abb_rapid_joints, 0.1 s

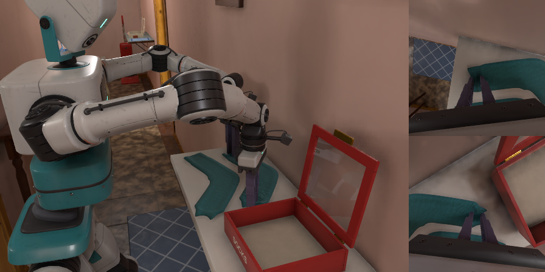R joints 108 25 -125 87 -70 64 -92, 511 -152 14, 1 0 -100, -58 -82 -1, 21. L joints 96 26 -108 74 -81 77 -112, 554 163 15, 1 0 -100, 37 -93 0, 20. Torso joints 351. Base. Camera 205 -922 566, 20 90 -39, 97 -23 -4
T_ROB_R: MoveAbsJ [108.2,25.1,-125.5,87.0,-70.4,64.2,-92.4], vmax, fine, tool0;
T_ROB_R: g_MoveTo 20.5;
T_ROB_L: MoveAbsJ [95.7,25.9,-107.9,73.9,-80.8,76.7,-112.0], vmax, fine, tool0;
T_ROB_L: g_MoveTo 19.6;
Set_torso [351.4];
Set_base [0.0,0.0,0.0];

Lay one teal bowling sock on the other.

T_ROB_R: MoveAbsJ [107.4,23.8,-125.2,85.3,-69.9,64.9,-92.8], vmax, fine, tool0;
T_ROB_R: g_MoveTo 10.5;
T_ROB_L: MoveAbsJ [95.4,25.2,-107.9,73.2,-80.8,76.6,-111.9], vmax, fine, tool0;
T_ROB_L: g_MoveTo 9.6;
Set_base [-0.2,0.1,0.0];
